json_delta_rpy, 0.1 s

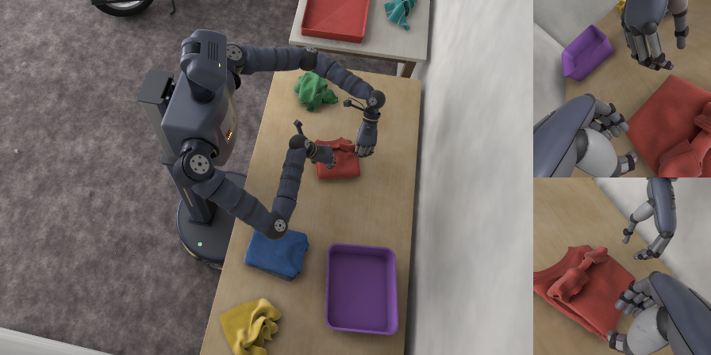R 455 69 890, -3 3 -100, 92 38 -2, 30, tips 15 24 124, 21 69 125, 4 69 125, -12 70 122, -28 72 109. L 597 158 890, -3 1 -100, 0 100 1, 30, tips 15 -25 124, 21 -69 125, 4 -69 125, -12 -70 122, -28 -72 109. Base. Camera 453 -776 2382, -12 44 -89, 98 21 -2

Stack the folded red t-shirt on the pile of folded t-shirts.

{"right": {"position": {"x": 0.9, "y": -1.4, "z": -0.2}, "rotation": {"roll": -0.1, "pitch": 0.4, "yaw": -3.8}}, "left": {"position": {"x": 1.3, "y": -3.0, "z": -0.3}, "rotation": {"roll": 0.5, "pitch": 0.5, "yaw": 0.2}}}
